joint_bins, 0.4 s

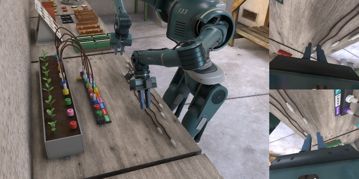R joints 114 23 -118 116 99 -89 7, 373 -151 158, 3 -42 -91, 98 -18 11, 19. L joints 94 46 -115 121 72 -95 3, 371 268 77, 3 45 -89, -96 -23 -15, 19. Torso joints 419. Base. Camera 729 1196 744, -27 -82 -51, -95 31 0

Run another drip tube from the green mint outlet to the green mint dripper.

96 49 125 90 145 101 146 45 132 158 98 140 97 106 83 43 128 128 128 128
